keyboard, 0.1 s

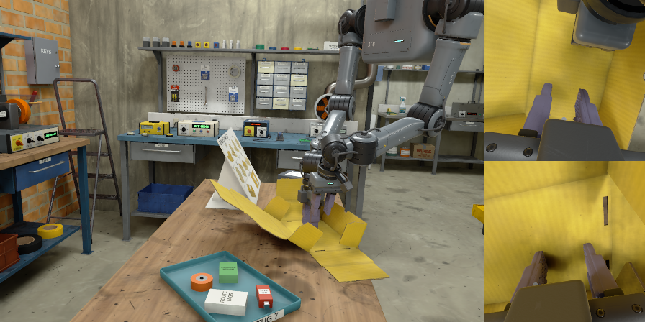R 246 468 1257, 0 100 0, -23 0 97, 50. L 253 381 1141, -6 97 25, 97 0 23, 33. Base. Camera 482, 1 20 98, 100 -3 0

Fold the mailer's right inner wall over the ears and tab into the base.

L> a9 r10 s18 k3 l1 z40
